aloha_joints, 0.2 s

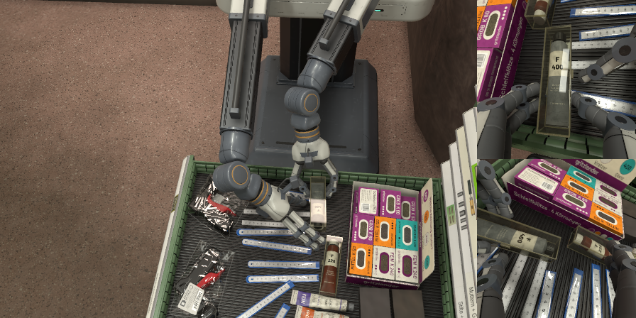R joints 0 72 250 48 -77 -39, 689 7 48, 1 73 -69, 90 29 32, 126, tips 0 -75 146, 12 74 147, -12 74 147. L joints -25 67 82 -32 -50 132, 587 24 27, 48 22 -85, 5 -97 -22, 37, tips 0 27 146, 12 -28 147, -12 -25 147. Torso joints 475. Camera 1305 -4 1185, -56 -13 -82, -13 99 -7
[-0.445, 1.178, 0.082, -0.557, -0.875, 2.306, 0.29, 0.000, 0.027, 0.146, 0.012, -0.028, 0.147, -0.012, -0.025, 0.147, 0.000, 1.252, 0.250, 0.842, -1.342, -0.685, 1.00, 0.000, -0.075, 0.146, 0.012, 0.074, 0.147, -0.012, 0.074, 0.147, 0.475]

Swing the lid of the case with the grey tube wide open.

[-0.446, 1.175, 0.084, -0.563, -0.881, 2.307, 0.15, 0.000, 0.004, 0.137, 0.012, -0.010, 0.141, -0.012, -0.008, 0.141, -0.006, 1.251, 0.250, 0.843, -1.338, -0.681, 1.00, 0.000, -0.075, 0.146, 0.012, 0.074, 0.147, -0.012, 0.074, 0.147, 0.475]
